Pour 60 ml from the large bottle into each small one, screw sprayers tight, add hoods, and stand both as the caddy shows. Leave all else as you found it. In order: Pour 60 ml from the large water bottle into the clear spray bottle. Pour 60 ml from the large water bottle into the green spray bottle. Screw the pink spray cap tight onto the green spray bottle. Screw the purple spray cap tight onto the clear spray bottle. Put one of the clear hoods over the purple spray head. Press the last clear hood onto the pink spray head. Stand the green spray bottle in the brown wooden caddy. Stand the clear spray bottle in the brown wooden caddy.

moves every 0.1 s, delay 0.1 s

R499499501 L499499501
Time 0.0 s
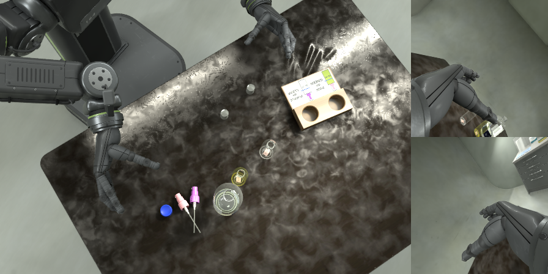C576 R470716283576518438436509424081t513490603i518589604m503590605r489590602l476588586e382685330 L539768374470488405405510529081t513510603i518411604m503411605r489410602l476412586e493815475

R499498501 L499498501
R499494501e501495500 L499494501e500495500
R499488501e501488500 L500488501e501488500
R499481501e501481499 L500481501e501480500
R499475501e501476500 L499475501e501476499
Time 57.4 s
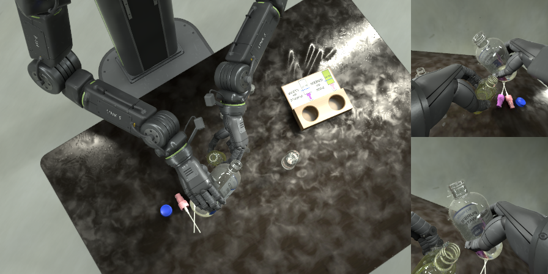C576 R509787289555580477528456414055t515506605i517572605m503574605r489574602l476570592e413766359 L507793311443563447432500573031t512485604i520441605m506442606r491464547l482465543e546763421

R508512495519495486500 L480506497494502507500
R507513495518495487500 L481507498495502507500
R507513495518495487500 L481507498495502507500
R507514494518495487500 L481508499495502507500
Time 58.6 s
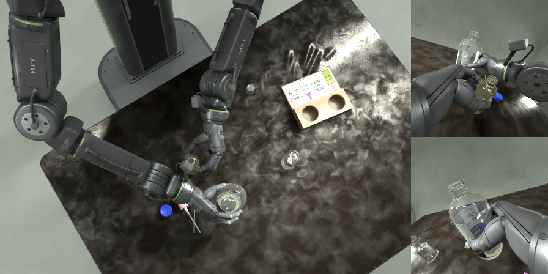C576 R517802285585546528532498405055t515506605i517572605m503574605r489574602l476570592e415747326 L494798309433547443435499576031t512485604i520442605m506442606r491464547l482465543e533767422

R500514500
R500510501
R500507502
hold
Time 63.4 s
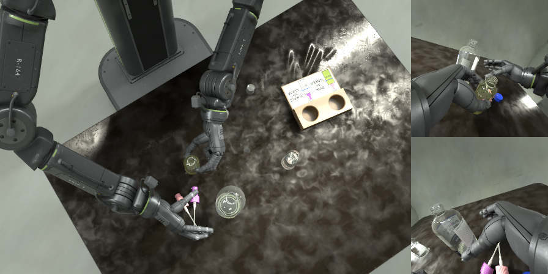C576 R499799279585545529533499405081t512489603i518589604m504590605r489589603l477585587e404736320 L494798309433547443435499576030t512485604i520442605m505443605r491464547l482465543e533767422

Rr502446475l504458497
Rm501500500r502453458l506449475
Rm501500500r502476457l504464460
Rl502488465
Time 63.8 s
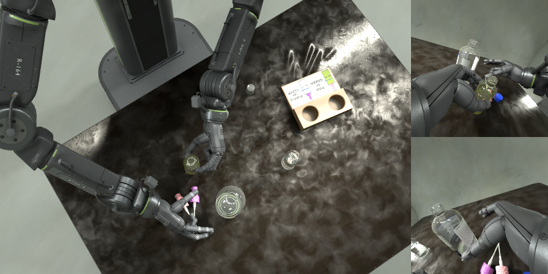C576 R499799279585545529533499405081t512489603i519589604m505590605r491533565l482532568e404736320 L494798309433547443435499576030t512485604i520442605m505443605r491464547l482465543e533767422

Rl500500485
Rl500502495
R499499502498499500500t500506501i501492501m500494500l500501497
R498499502496496501500t500511501i501486501m500489500
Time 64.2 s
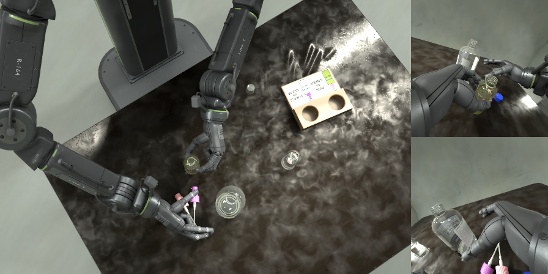C576 R499798279585545529533499406081t512490603i520587605m505589605r491534556l482533551e404736320 L494798309433547443435499576030t512485604i520442605m505443605r491464547l482465543e533767422

R496498502492493503500t500512501i500486500m500488500
R495497503488490505500t500513500i500489500m500488500
R494497503484488506500t500513500i500488500m500488500
R493497504483486506500t500513500i500488500m500488500
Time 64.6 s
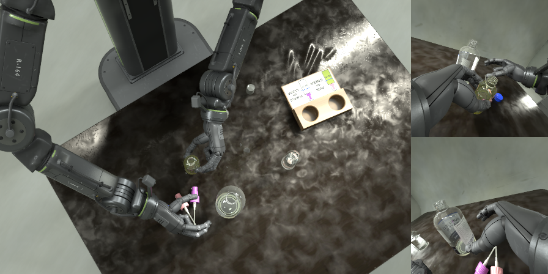C576 R497798280579552531542489410054t512506604i520570605m505574605r491534556l482533550e404733318 L494798309433547443435499576030t512485604i520442605m505443605r491464547l482465543e533767422

R493497504482486506500t500511500i500495500m500488500
R493497504482485507500t500504500i500496500m500495500
R493496504482485507500t500503500m500496500
R493496504482485507500t501501500
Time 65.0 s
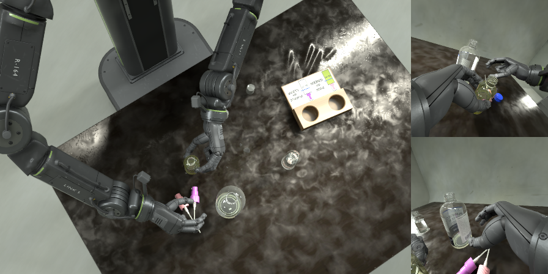C576 R494798280570565531558476422036t512515604i520563605m505564605r491534556l482533550e403729316 L494798309433547443435499576030t512485604i520442605m505443605r491464547l482465543e533767422

R492497505482485506500t501511498i499494499m500493498r500500498l500500499
R492497505482485507500t500501500i500499500m500499500r500500499l501500500
R493497505482485507500t501510498i499495499m500495499r500500498l500500499
R493497505482485507500t500496501i500503500m500502501r500500501l500500501
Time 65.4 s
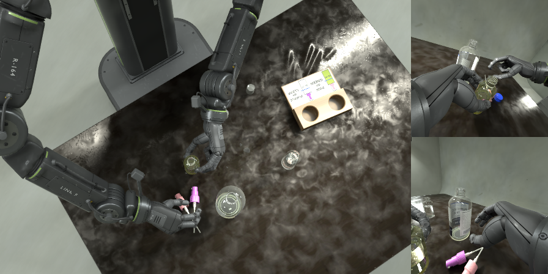C576 R491798281559576528572466439027t513520604i520559605m505560605r491534555l482533550e402725315 L494798309433547443435499576030t512485604i520442605m505443605r491464547l482465543e533767422

R493497505481485506500
R493497505482485506500
R493497505482486506500
R493498505482486507500m500501500
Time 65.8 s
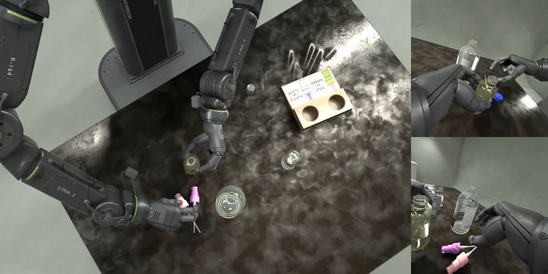C576 R488797283548586518584461463032t513517605i520562605m505561605r491534556l482533550e401722313 L494798309433547443435499576030t512485604i520442605m505443605r491464547l482465543e533767422

R494499506482485507500
R495500506482485507500
R496502507482485507500
R497503506482485506500
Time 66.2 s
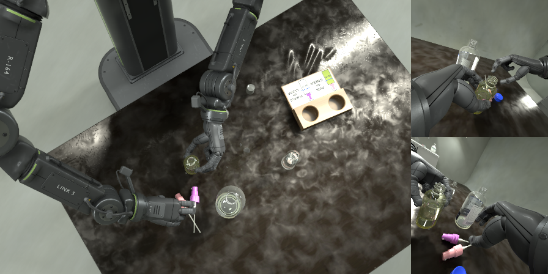C576 R486798284539592508591463483032t513517605i520562605m505562605r491534556l482533550e401719312 L494798309433547443435499576030t512485604i520442605m505443605r491464547l482465543e533767422

R498504507482485506500
R499505507482485506500
R499506508481486507500
R499506508481486507500
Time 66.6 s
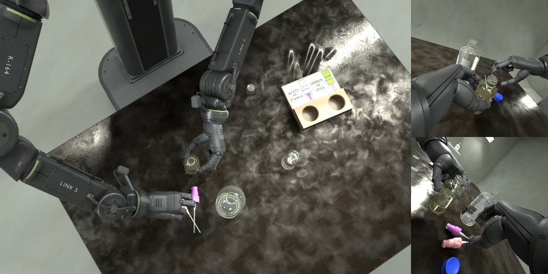C576 R485800285531595493595469509033t513517605i520562605m505562605r491534556l482533550e401717311 L494798309433547443435499576030t512485604i520442605m505443605r491464547l482465543e533767422

R499507508482485507500
R499507508482485507500
R499507507482485507500
R499507508482486507500
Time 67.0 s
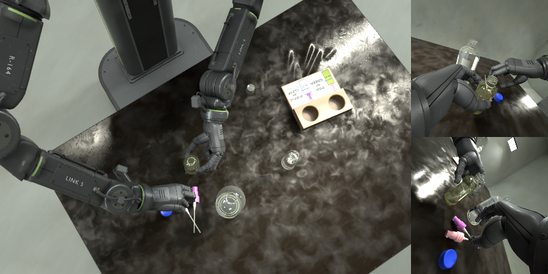C576 R485803287526594480594480528033t513517605i520562605m505562605r491534556l482533550e403715310 L494798309433547443435499576030t512485604i520442605m505443605r491464547l482465543e533767422

R499506507482486506500
R499507507483486506500
R499506507485487505500
R500505506488490505500
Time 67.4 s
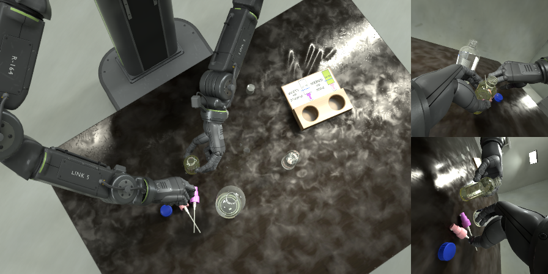C576 R484805288525591465589493546033t513517605i520562605m505562605r491534556l482533550e405714309 L494798309433547443435499576030t512485604i520442605m505443605r491464547l482465543e533767422

R500503504491494503500
R500501503495497502500
hold
hold
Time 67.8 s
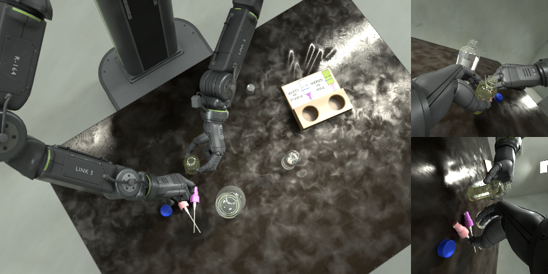C576 R484806289524588460586500551033t513517605i520562605m505562605r491534556l482533550e406713309 L494798309433547443435499576030t512485604i520442605m505443605r491464547l482465543e533767422

R500499501
hold
hold
R499504503
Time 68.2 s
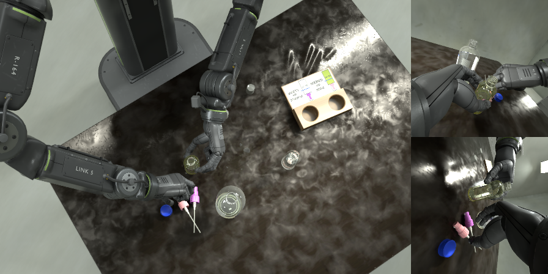C576 R484806289524588460586500551033t513517605i520562605m505562605r491534556l482533550e406713309 L494798309433547443435499576030t512485604i520442605m505443605r491464547l482465543e533767422

R499510504
R498517506500499500500
R498521506
R498522505
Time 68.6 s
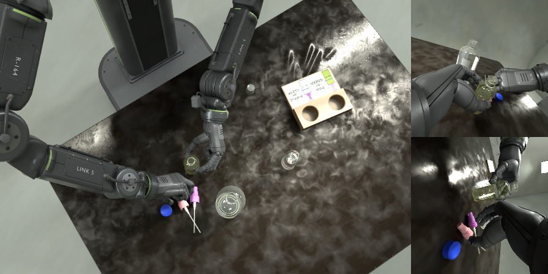C576 R484811290524589460586500551033t513517605i520562605m505562605r491534556l482533550e406717310 L494798309433547443435499576030t512485604i520442605m505443605r491464547l482465543e533767422

R500520503
R501516499
R503511497
R504506495
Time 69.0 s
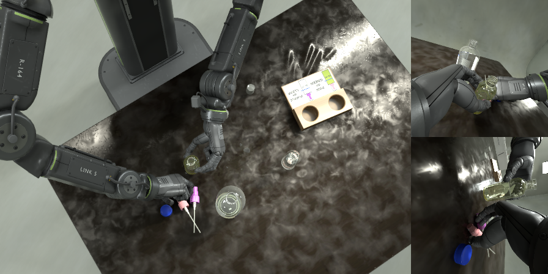C576 R484817290524589460586500552033t513517605i520562605m505562605r491534556l482533550e407723312 L494798309433547443435499576030t512485604i520442605m505443605r491464547l482465543e533767422

R506502493
R505501492
R506500493
R505500494
